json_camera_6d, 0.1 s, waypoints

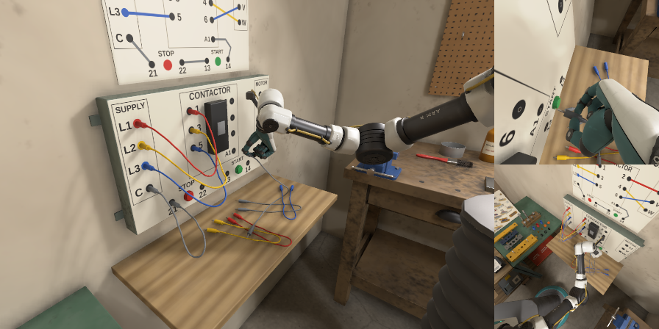R 2 -26 917, -62 72 33, 60 16 79, 1, tips 19 34 107, 19 56 108, 6 45 63, -11 43 55, -22 42 50. Base. Camera 549, -2 -91 -41
{"arm": {"position": [0.002, -0.026, 0.917], "rotation": [-0.512, -0.680, 0.525, 0.599, 0.155, 0.785], "gripper": 0.001, "thumb": [0.019, 0.034, 0.107], "index": [0.019, 0.056, 0.108], "middle": [0.006, 0.045, 0.063], "ring": [-0.011, 0.043, 0.055], "little": [-0.022, 0.042, 0.050]}, "base": [0.000, 0.000, 0.000]}

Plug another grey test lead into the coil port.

{"arm": {"position": [0.002, -0.027, 0.916], "rotation": [-0.511, -0.683, 0.523, 0.600, 0.153, 0.785], "gripper": 0.000, "thumb": [0.020, 0.041, 0.104], "index": [0.020, 0.048, 0.103], "middle": [0.006, 0.045, 0.063], "ring": [-0.011, 0.043, 0.055], "little": [-0.022, 0.042, 0.050]}, "base": [0.000, 0.000, 0.000]}
